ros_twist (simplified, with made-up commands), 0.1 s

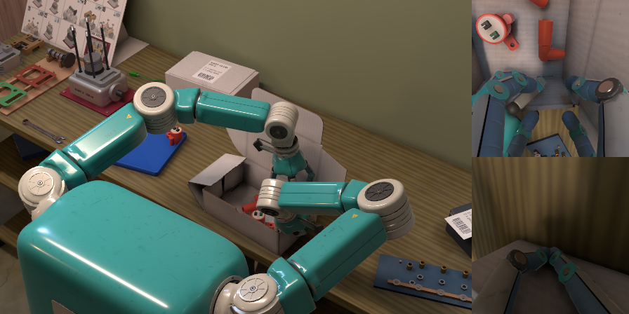R 472 -135 28, 51 -10 -86, -54 74 -40, 18, tips 0 -7 124, 4 0 127, 0 24 122, -25 0 122. L 500 -89 124, 13 -11 -99, 76 65 2, 44, tips 0 30 124, 28 0 124, 0 -27 124, -28 0 123. Base. Camera -624 -695 1296, 63 43 -64, 56 -83 -1

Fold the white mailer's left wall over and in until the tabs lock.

right_twist: {linear: {x: 0.000, y: 0.000, z: 0.000}, angular: {x: 0.00, y: 0.00, z: 0.00}}
right_gripper: {position: 0.003}
right_thumb: {thumb_x: 0.000, thumb_y: 0.000, thumb_z: 0.000}
right_index: {index_x: 0.000, index_y: 0.000, index_z: 0.000}
right_middle: {middle_x: 0.000, middle_y: 0.000, middle_z: 0.000}
right_ring: {ring_x: 0.000, ring_y: 0.000, ring_z: 0.000}
left_twist: {linear: {x: -0.036, y: 0.212, z: 0.079}, angular: {x: -0.02, y: 0.04, z: 0.00}}
left_gripper: {position: 0.060}
left_thumb: {thumb_x: 0.000, thumb_y: 0.000, thumb_z: 0.000}
left_index: {index_x: 0.000, index_y: 0.000, index_z: 0.000}
left_middle: {middle_x: 0.000, middle_y: 0.000, middle_z: 0.000}
left_ring: {ring_x: -0.011, ring_y: 0.000, ring_z: 0.001}
cmd_vel: {linear: {x: 0.000, y: 0.000}, angular: {z: 0.00}}
